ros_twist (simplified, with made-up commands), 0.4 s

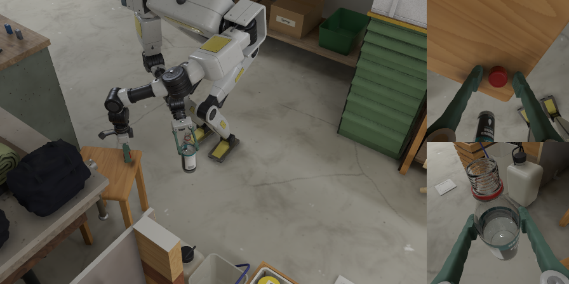R 457 203 439, 50 71 -50, 82 -58 0, 71. L 677 10 469, 0 0 -100, -65 -76 0, 56. Camera 1532 1168 1923, -57 -43 -70, -60 80 0

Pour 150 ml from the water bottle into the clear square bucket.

right_twist: {linear: {x: 0.000, y: 0.000, z: 0.000}, angular: {x: 0.00, y: 0.00, z: 0.00}}
right_gripper: {position: 0.063}
left_twist: {linear: {x: -0.001, y: 0.003, z: 0.045}, angular: {x: 0.00, y: 0.00, z: 0.00}}
left_gripper: {position: 0.060}
